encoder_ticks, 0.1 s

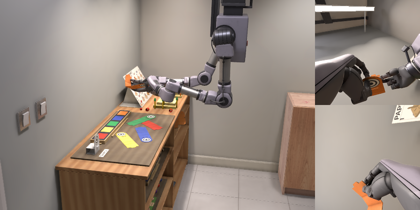R joints 16 -5 72 125 -33 -17, 630 -26 263, 36 83 43, 93 -37 -6, 0, tips 15 41 123, 21 52 125, 5 51 124, -12 43 56, -28 40 51. L joints -9 -6 115 87 -37 -94, 512 58 263, 81 -45 -36, -21 35 -91, 0, tips 15 -38 108, 21 -49 109, 5 -44 63, -12 -42 56, -28 -40 51. Torso joints 686. Base. Camera -30 2246 853, 20 -93 -31, -98 -21 0
2226,1992,2863,3475,1673,1849,0,15,41,123,21,52,125,5,51,124,-12,43,56,-28,40,51,1947,1978,3360,3041,1622,982,0,15,-38,108,21,-49,109,5,-44,63,-12,-42,56,-28,-40,51,686,0,0,2048

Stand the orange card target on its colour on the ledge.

2249,1997,2813,3574,1634,1596,1,19,70,108,19,32,115,5,40,118,-12,43,56,-27,39,52,1968,1972,3353,2978,1635,1107,0,18,-56,97,20,-33,97,5,-45,63,-12,-42,56,-27,-40,51,686,0,0,2048
